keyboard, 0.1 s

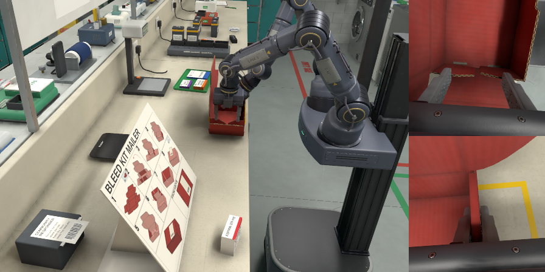R 107 713 1512, -65 76 9, 11 -2 99, 10. L 106 666 1299, 1 98 18, 100 1 -10, 72. Base. Camera 744, 1 50 87, 100 -3 0

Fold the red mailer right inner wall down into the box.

R> z7
